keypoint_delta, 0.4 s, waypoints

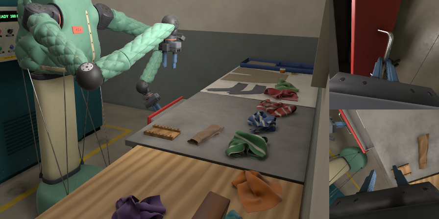R 30 301 1600, 0 100 0, 80 0 -60, 48. L -15 686 1959, 59 75 -30, -67 66 33, 12. Base. Camera 1393, 1 32 95, 100 -2 0

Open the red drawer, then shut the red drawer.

R500500500 L556500473510490495494505502 B500500500
